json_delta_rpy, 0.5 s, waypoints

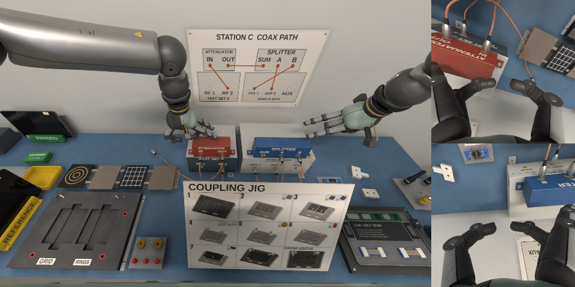R 548 -408 237, 37 0 -93, 2 100 0, 22, tips 0 -20 129, 23 99 133, 0 19 131, -23 103 129. L 548 106 192, 7 1 -100, -26 96 -1, 22, tips 0 20 129, 23 -103 129, 0 -19 130, -23 -102 130. Base. Head 0 49. Camera 134 -1 649, 66 0 -75, 0 -100 0

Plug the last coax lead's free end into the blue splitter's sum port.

{"right": {"position": {"x": -0.2, "y": -0.5, "z": 0.1}, "thumb": {"thumb_x": 0.0, "thumb_y": -0.3, "thumb_z": 0.2}, "index": {"index_x": 0.0, "index_y": 3.6, "index_z": -3.4}, "middle": {"middle_x": 0.0, "middle_y": 0.5, "middle_z": 0.2}, "ring": {"ring_x": 0.0, "ring_y": 0.1, "ring_z": -0.1}}, "left": {"position": {"x": 70.7, "y": 150.8, "z": -16.5}, "rotation": {"roll": 0.0, "pitch": -2.3, "yaw": 18.6}, "thumb": {"thumb_x": 0.0, "thumb_y": 0.3, "thumb_z": -0.2}, "index": {"index_x": 0.0, "index_y": 0.3, "index_z": 0.3}, "middle": {"middle_x": 0.0, "middle_y": -0.1, "middle_z": -0.2}, "ring": {"ring_x": 0.0, "ring_y": -0.6, "ring_z": -0.6}}, "base": {"forward": -0.1, "left": -0.1, "turn_left": 0.0}}
